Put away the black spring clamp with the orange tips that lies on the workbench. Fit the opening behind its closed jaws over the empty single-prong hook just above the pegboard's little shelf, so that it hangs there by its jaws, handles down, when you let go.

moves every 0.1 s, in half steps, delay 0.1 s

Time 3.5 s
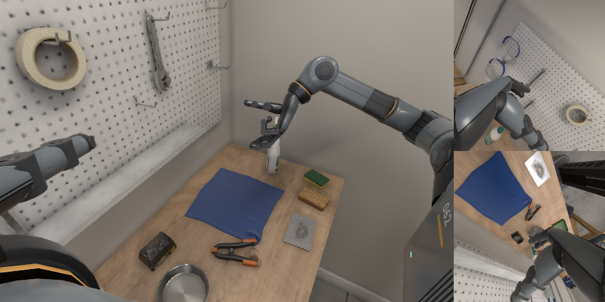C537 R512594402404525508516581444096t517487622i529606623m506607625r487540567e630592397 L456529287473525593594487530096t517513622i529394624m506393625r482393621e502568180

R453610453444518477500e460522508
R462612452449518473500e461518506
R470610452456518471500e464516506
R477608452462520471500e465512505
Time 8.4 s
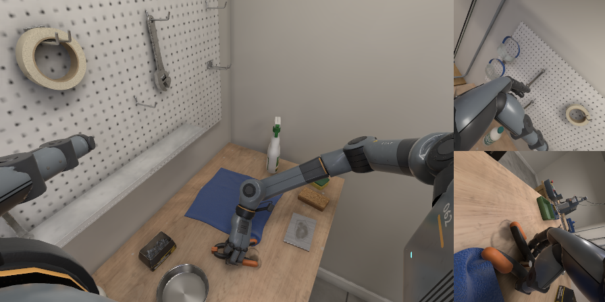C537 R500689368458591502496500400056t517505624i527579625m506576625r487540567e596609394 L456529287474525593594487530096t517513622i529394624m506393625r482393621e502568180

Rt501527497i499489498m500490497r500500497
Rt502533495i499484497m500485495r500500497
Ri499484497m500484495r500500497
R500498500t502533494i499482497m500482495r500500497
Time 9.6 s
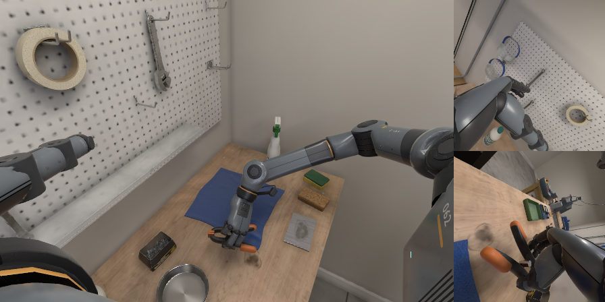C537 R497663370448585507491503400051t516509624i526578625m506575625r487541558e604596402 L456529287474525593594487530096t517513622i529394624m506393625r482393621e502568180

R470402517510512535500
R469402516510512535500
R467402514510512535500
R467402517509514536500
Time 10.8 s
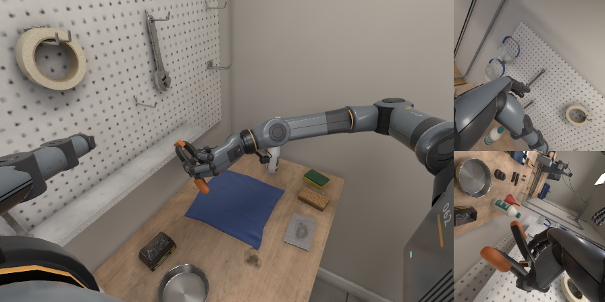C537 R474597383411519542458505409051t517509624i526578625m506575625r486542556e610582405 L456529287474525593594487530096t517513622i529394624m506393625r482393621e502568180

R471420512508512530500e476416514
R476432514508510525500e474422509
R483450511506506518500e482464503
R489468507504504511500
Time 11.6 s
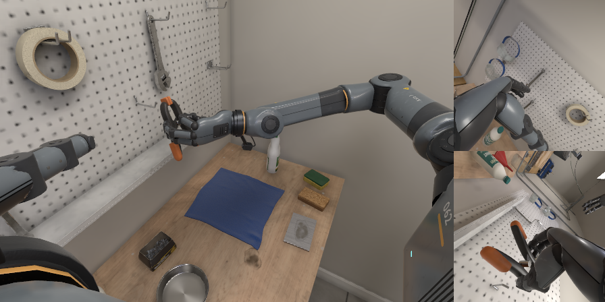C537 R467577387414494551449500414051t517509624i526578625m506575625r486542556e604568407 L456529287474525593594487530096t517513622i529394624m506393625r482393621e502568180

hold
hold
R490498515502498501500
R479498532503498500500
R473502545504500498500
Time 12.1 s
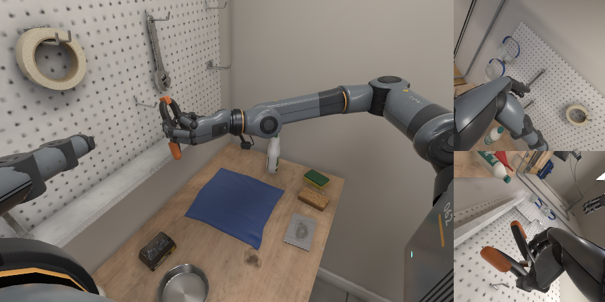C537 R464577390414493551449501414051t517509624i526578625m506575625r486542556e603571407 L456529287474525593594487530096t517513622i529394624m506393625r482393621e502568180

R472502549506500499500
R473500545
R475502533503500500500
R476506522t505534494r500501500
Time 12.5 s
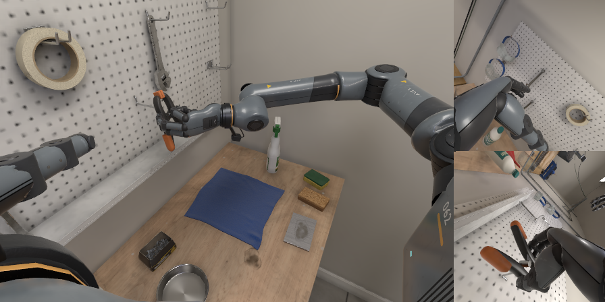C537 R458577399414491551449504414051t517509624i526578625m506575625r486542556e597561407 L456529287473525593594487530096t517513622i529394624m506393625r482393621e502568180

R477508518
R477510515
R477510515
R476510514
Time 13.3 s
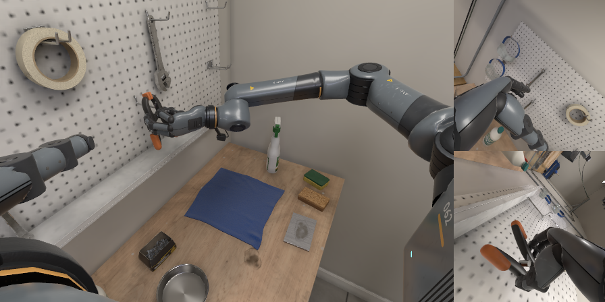C537 R447583406415485550449504414051t518509624i526578625m506574624r486543556e586563406 L456529287474525593594487530096t517513622i529394624m506393625r482393621e502568180

R483512511507500514500
R484512510508500512500
R488514508507502511500t501534494
R492512504505502509500
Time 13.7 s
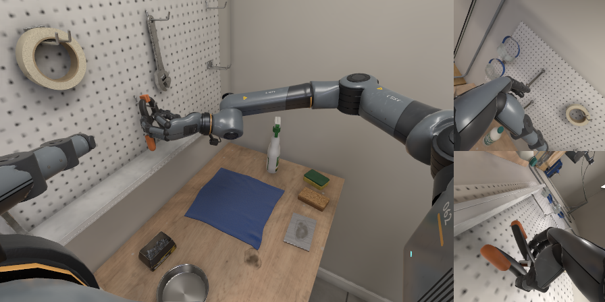C537 R444585408417475550448503415051t518509624i526578625m506575624r486543556e582569405 L456529287474525593594487530096t517513622i529394624m506393625r482393621e502568180

R496512502505500509500
R499510502506500508500
R499510502505500507500
R500508500503500505500
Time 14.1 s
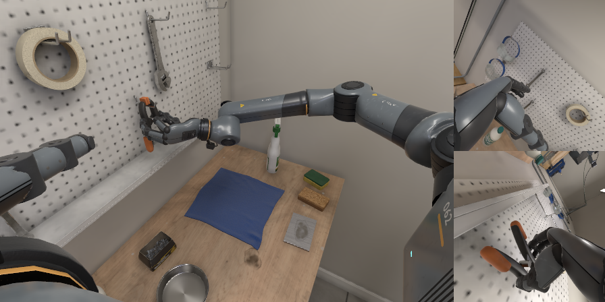C537 R443587409418469549448504415051t516509624i526577625m506575625r486543556e580573404 L456529287474525593594487530096t517513622i529394624m506393625r482393621e502568180

hold
hold
R501504498t503524497i499488498m500489497
Rt501507500i500497500m500497500
Rt500499500i500501500m500501500
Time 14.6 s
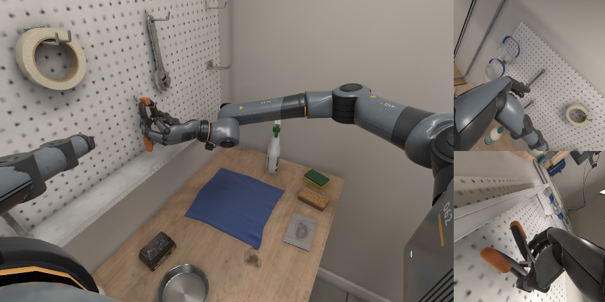C537 R443587409419467548448504415052t516508624i526578625m506575625r486543556e580573404 L456529287474525593594487530096t517513622i529394624m506393625r482393621e502568180

Rt500499500i500501500m500501500
Rt500499500i500502500m500502500
Rt500499500i500502500m500502500
Rt501496500i501507500m500508500r500499502
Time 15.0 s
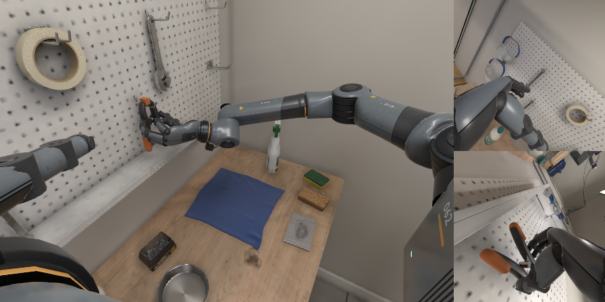C537 R443588409419468548448504415057t516506624i527580625m506577625r486543556e580573404 L456529287474525593594487530096t517513622i529394624m506393625r482393621e502568180

Rt501492500i501511500m500514500r500498506
Rt501489500i501515500m500517500r500497507
Rt500487499i501515500m500518500r500498506
Rt500489498i501515498m500517499r500500504
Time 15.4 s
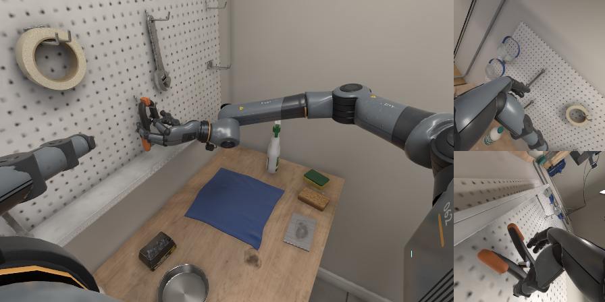C537 R444588409419468548448504415087t516494624i528597625m506596625r487540563e580573404 L456529287474525593594487530096t517513622i529394624m506393625r482393621e502568180

Rm500511499r500500503
hold
hold
hold
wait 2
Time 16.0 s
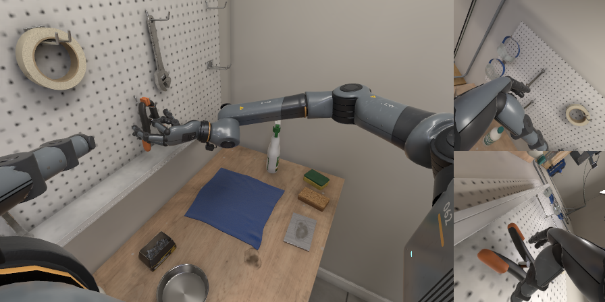C537 R443587409419468548448504415096t516487622i529606623m506607624r487540566e580573404 L456529287474525593594487530096t517513622i529394624m506393625r482393621e502568180

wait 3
R504500498
R517502489
R535506480
R547508474498500499500
R556508471497500497500
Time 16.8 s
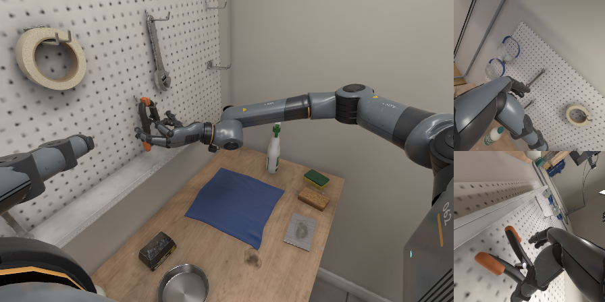C537 R448589406419468549448504415096t516487622i529606623m506607624r487540566e587575406 L456529287474525593594487530096t517513622i529394624m506393625r482393621e502568180

R565510469495500491500e566506508
R576512465492500485500e577494507
R585512461490500484500
R587512461489500483500
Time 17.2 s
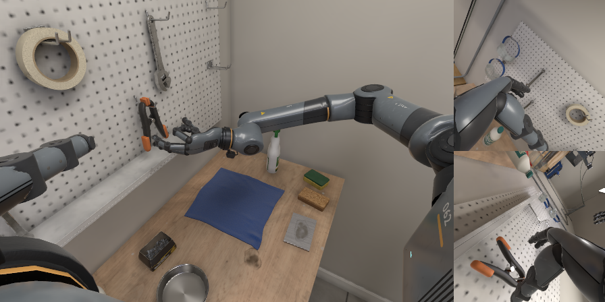C537 R466592398416480550448504415096t516487622i529606623m506607624r487540566e603573407 L456529287474525593594487530096t517513622i529394624m506393625r482393621e502568180

R578512466490500484500
R564510470493500486500
R546508479495500491500
R530506486495500493500
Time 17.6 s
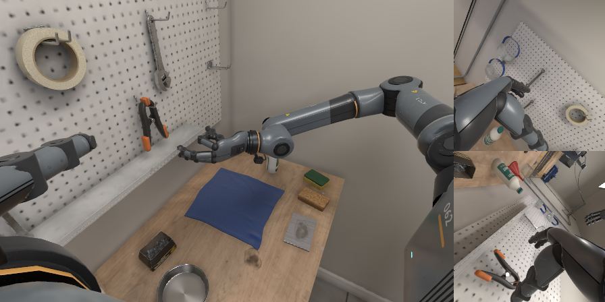C537 R480594391415491551448505414096t516487622i529606623m506607624r487540566e615568406 L456529287474525593594487530096t517513622i529394624m506393625r482393621e502568180

R514504493
hold
hold
hold
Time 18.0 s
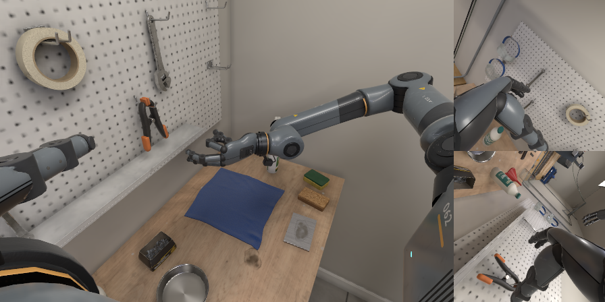C537 R482595390414493551448504414096t516487622i529606623m506607624r487540566e617567405 L456529287474525593594487530096t517513622i529394624m506393625r482393621e502568180

hold
hold
hold
hold
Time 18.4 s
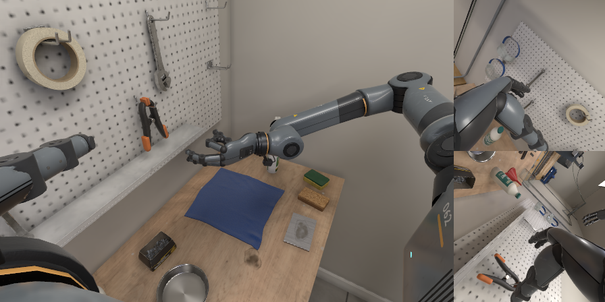C537 R482595390414493551448504414096t516487622i529606623m506607624r487540566e617567405 L456529287474525593594487530096t517513622i529394624m506393625r482393621e502568180

hold
hold
hold
hold
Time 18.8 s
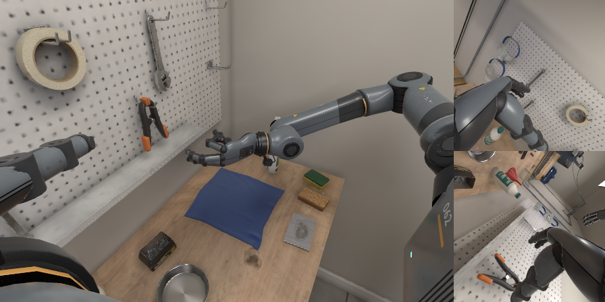C537 R482595390414493551448504414096t516487622i529606623m506607624r487540566e617567405 L456529287474525593594487530096t517513622i529394624m506393625r482393621e502568180

done
